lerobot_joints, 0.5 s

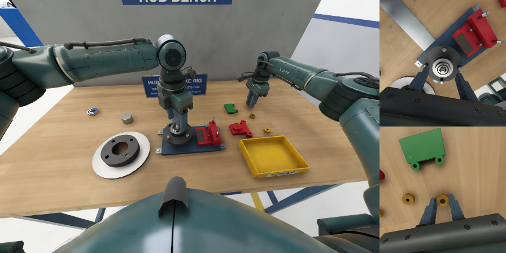R joints 88 35 -90 45 -91 87 -81, 615 -362 24, 1 -1 -100, 100 2 1, 28. L joints 101 17 -91 95 100 -91 24, 428 9 111, 0 0 -100, -81 -59 0, 61. Torso joints 341. Base. Head -5 46. Camera 110 -7 410, 69 -6 -72, -9 -100 0
{"right_j1.pos": 87.6, "right_j2.pos": 35.2, "right_j3.pos": -89.9, "right_j4.pos": 45.0, "right_j5.pos": -90.9, "right_j6.pos": 87.4, "right_j7.pos": -81.5, "right_grip.pos": 26, "left_j1.pos": 100.6, "left_j2.pos": 16.5, "left_j3.pos": -91.3, "left_j4.pos": 94.8, "left_j5.pos": 100.4, "left_j6.pos": -91.0, "left_j7.pos": 24.2, "left_grip.pos": 55, "t1.pos": 340.9, "forward.pos": 0.0, "left.pos": 0.0, "turn_left.pos": 0.0, "pan.pos": -5.1, "tilt.pos": 46.0}

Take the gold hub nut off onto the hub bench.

{"right_j1.pos": 86.6, "right_j2.pos": 34.6, "right_j3.pos": -90.0, "right_j4.pos": 43.7, "right_j5.pos": -91.0, "right_j6.pos": 86.5, "right_j7.pos": -80.3, "right_grip.pos": 37, "left_j1.pos": 100.6, "left_j2.pos": 16.5, "left_j3.pos": -91.3, "left_j4.pos": 94.7, "left_j5.pos": 100.4, "left_j6.pos": -91.0, "left_j7.pos": 24.1, "left_grip.pos": 55, "t1.pos": 340.9, "forward.pos": 0.0, "left.pos": 0.0, "turn_left.pos": 0.0, "pan.pos": -5.1, "tilt.pos": 46.0}
